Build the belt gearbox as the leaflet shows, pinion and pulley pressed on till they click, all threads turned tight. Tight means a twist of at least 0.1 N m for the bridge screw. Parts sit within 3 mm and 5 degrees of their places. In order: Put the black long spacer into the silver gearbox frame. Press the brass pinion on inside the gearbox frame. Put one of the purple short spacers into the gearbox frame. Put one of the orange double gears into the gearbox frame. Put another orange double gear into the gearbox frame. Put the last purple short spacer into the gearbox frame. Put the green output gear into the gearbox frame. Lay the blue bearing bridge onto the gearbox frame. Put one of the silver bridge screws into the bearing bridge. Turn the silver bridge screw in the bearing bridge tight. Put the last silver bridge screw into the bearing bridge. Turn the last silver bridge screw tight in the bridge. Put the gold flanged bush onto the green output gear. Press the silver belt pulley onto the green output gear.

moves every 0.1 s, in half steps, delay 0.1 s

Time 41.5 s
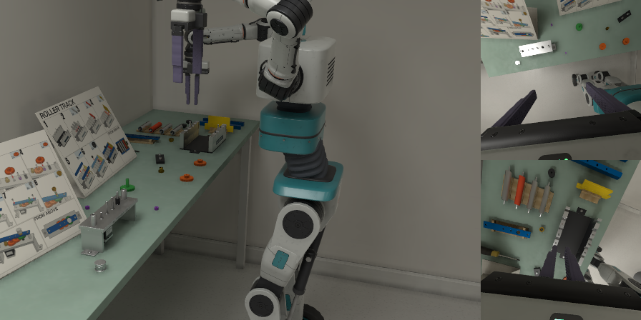C520 R455642802500600500600500494020e527568822 L468579617500600500527500596128e530532579

hold
hold
hold
Le495506496
hold
hold
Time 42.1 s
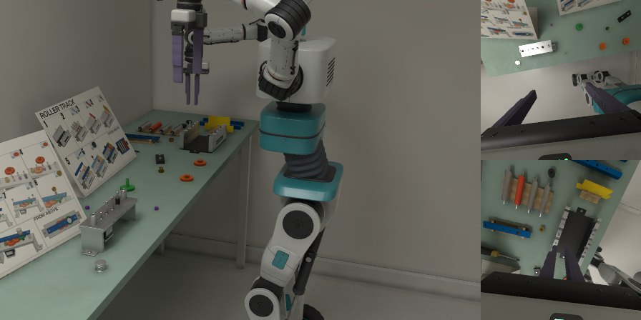C520 R455643802500600500600500494020e527568822 L469579618500600500527500596128e529533578

hold
hold
hold
Le493506495
hold
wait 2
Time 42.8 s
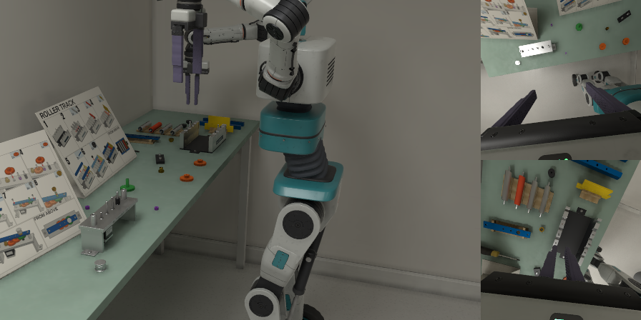C520 R455642802500600500600500494020e528568822 L468578618500600500527500596128e528534577

hold
Le507492505
Le517478517
Le525472525
Le520478521
hold
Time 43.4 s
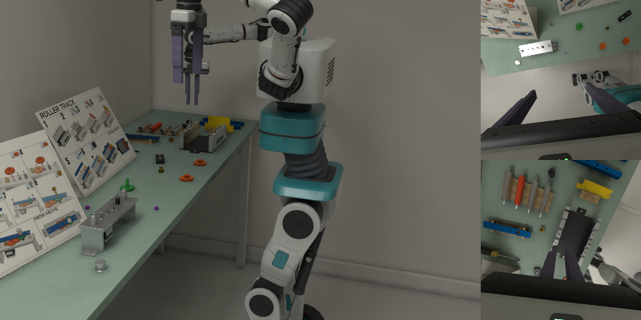C520 R455643802500600500600500494020e527568822 L469579618500600500527500596128e531530580

hold
hold
hold
Le496506494
hold
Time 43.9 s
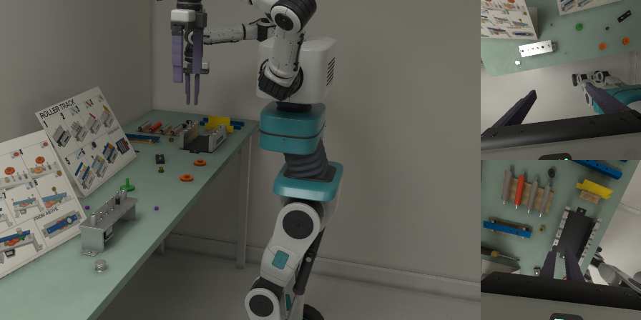C520 R455642802500600500600500494020e527568822 L468579618500600500527500596128e532529582

hold
hold
hold
Le493506495
hold
Le492508493
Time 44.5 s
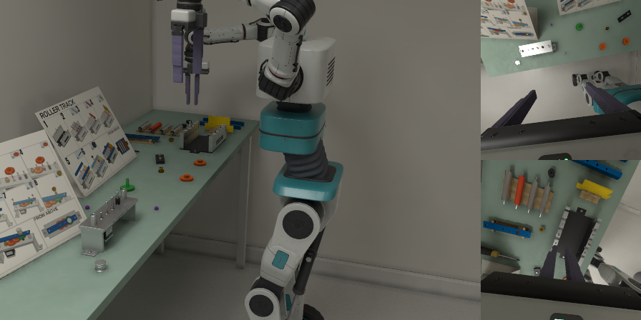C520 R455642802500600500600500494020e527568822 L469579618500600500527500596128e531530580

hold
hold
hold
hold
Le494508493
hold
